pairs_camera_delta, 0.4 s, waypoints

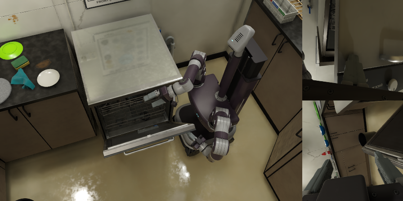R -5 6 1524, -87 41 28, 43 34 83, 94. L 245 215 1819, -69 -68 24, -72 63 -29, 0. Base. Camera 2241, 0 -53 -85

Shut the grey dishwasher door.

R: position x=+0 y=+0 z=+0 rotation rx=-0.1 ry=+0.0 rz=-0.1 | L: position x=-28 y=-97 z=+1 rotation rx=-4.9 ry=+0.5 rz=+12.9 | base forward=+0 left=+0 turn_left=+0.0
